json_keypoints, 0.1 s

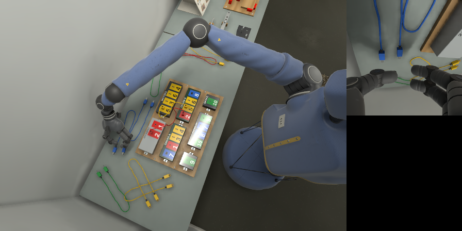R 971 82 940, -11 59 -80, -97 11 22, 24, tips 0 -24 158, 15 22 160, -15 22 160. Base. Camera 624 265 2005, 6 -32 -95, -100 -5 -5
{"arm": {"points": [984.4, 10.7, 1036.2, 992.4, 79.1, 935.5, 950.0, 84.1, 945.0], "thumb": [0.0, -24.1, 158.4], "index": [15.2, 22.0, 160.1], "middle": [-15.2, 22.4, 160.3]}, "base": [0.0, 0.0, 0.000]}

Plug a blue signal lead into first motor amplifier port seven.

{"arm": {"points": [981.8, 13.9, 999.0, 989.2, 82.5, 898.3, 946.5, 87.1, 908.0], "thumb": [0.0, -23.5, 158.6], "index": [15.2, 22.1, 160.1], "middle": [-15.2, 22.6, 160.2]}, "base": [0.1, 0.0, 0.000]}
